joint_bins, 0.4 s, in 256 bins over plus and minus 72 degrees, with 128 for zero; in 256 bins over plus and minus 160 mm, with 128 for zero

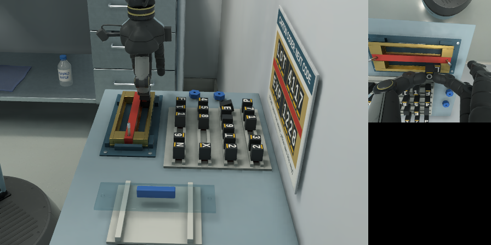R joints -2 46 28 113 -40 29 -70, 605 260 72, 1 4 -100, -63 78 2, 12, tips 0 -19 158, 30 98 175, 0 16 160, -30 98 175. Torso joints 628. Base. Camera 1296 -446 572, -54 66 -52, 77 64 2

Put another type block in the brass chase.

128 130 128 128 128 126 128 0 128 127 129 128 134 124 128 129 129 128 134 124 128 128 128 128
